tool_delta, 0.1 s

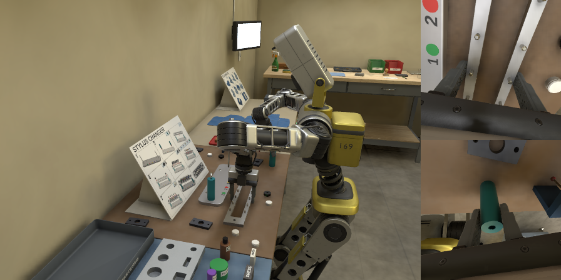R 302 637 1536, 35 94 0, 0 0 100, 30. L 128 693 1200, -1 100 0, 96 1 -27, 72. Base. Camera 707, 0 35 94, 100 0 0

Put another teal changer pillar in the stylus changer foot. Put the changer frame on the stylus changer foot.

R500500500500501500490 L500500500500500500489 B500500500
